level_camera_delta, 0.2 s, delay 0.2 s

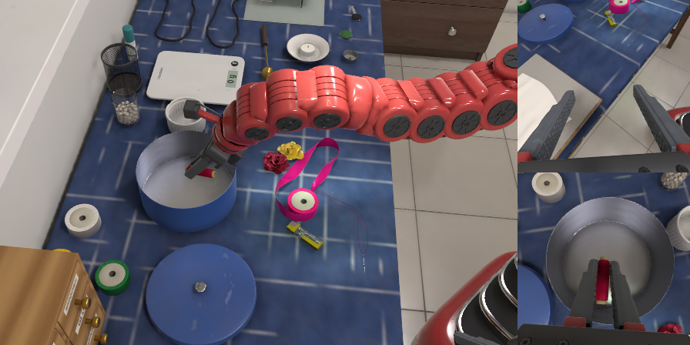R -103 837 662, -49 85 18, 34 0 94, 16. L 293 811 292, -47 66 58, 79 2 61, 80. Camera 944, 2 79 62, 100 -3 0

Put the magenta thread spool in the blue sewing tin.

R508557496499500497484 L500500500500500500500
